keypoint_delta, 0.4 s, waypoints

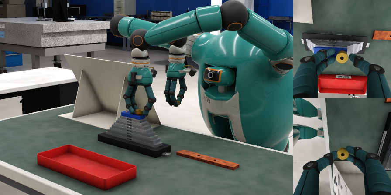R 114 372 1651, 1 100 1, -61 1 -80, 18, tips 0 -18 145, 12 17 146, -12 17 146. L -18 365 1480, -1 100 0, 77 1 -64, 32, tips 0 25 145, 12 -24 146, -12 -24 147. Base. Camera 499, 0 21 98, 100 -1 0

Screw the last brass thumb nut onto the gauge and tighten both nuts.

R500500500491500488509499512t500508497i500492497m500493498 L500500499487500511513500490t500490497i500508498m500509498 B500500500
